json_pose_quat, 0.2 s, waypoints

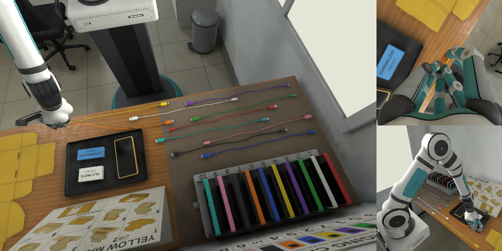R 468 -235 924, -3 -37 -93, -93 36 -11, 0, tips 0 -7 149, 36 -13 147, 7 3 150, -3 7 151, -9 -2 151. Base. Camera 864 203 1599, -38 6 -92, 20 98 -2
{"arm": {"position": [0.468, -0.235, 0.924], "rotation": [0.117, 0.547, -0.816, 0.147], "gripper": 0.000, "thumb": [0.000, -0.007, 0.149], "index": [0.036, -0.013, 0.147], "middle": [0.007, 0.003, 0.150], "ring": [-0.003, 0.007, 0.151], "little": [-0.009, -0.002, 0.151]}, "base": [0.000, 0.000, 0.000]}

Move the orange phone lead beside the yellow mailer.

{"arm": {"position": [0.463, -0.255, 0.890], "rotation": [0.116, 0.567, -0.800, 0.158], "gripper": 0.006, "thumb": [0.000, 0.007, 0.140], "index": [0.023, -0.008, 0.142], "middle": [-0.007, -0.010, 0.140], "ring": [0.008, -0.011, 0.139], "little": [0.013, 0.004, 0.139]}}
